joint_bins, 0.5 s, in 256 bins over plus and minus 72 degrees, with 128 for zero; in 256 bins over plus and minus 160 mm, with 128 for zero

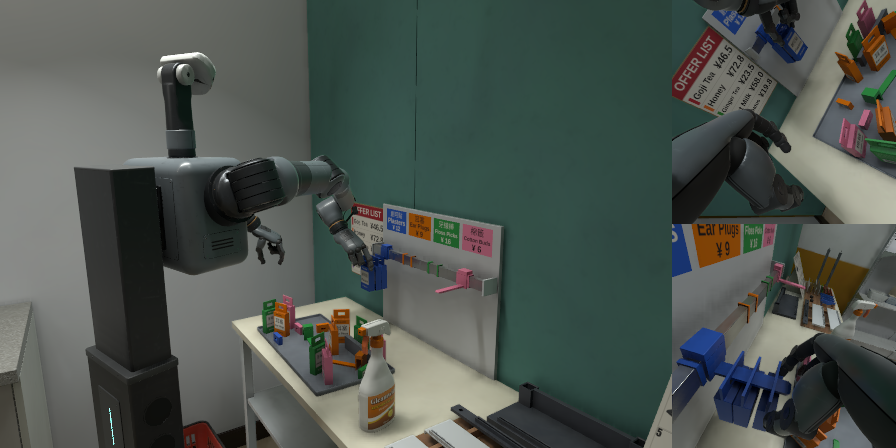R joints 96 8 -120 35 -78 93 -15, 644 -68 247, 34 -13 -93, -45 -89 -4, 31, tips 17 13 124, 26 75 125, 6 45 63, -13 42 57. L joints 10 68 -24 119 60 -51 -8, 542 278 231, 13 12 -98, -70 71 -1, 28, tips 17 -16 124, 26 -76 125, 6 -44 75, -13 -40 66. Torso joints 763. Base. Camera -526 -975 667, 74 65 -18, 66 -75 -2

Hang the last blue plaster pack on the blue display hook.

127 127 128 125 128 128 127 42 127 126 128 128 130 129 128 128 128 128 128 128 128 128 128 128 128 128 128 74 128 128 128 128 128 128 128 128 128 128 128 128 128 128 128 128
